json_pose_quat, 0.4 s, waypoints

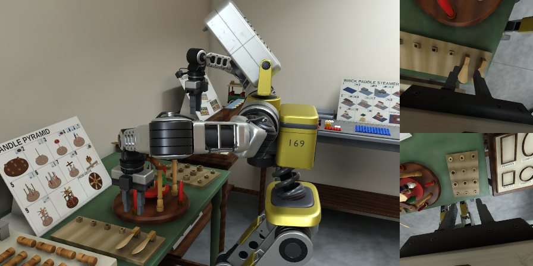R 313 -257 291, 0 0 -100, -18 -98 0, 44. L 377 256 113, 0 0 -100, -98 18 0, 34. Base. Camera -2 1178 642, 19 -94 -29, -98 -21 2
{"right": {"position": [0.313, -0.257, 0.291], "rotation": [0.001, -0.996, 0.093, 0.000], "gripper": 0.044}, "left": {"position": [0.377, 0.256, 0.113], "rotation": [0.000, 0.639, -0.769, -0.001], "gripper": 0.034}, "base": [0.000, 0.000, 0.000]}

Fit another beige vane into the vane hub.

{"left": {"position": [0.376, 0.257, 0.043], "rotation": [0.000, 0.639, -0.769, 0.001]}}
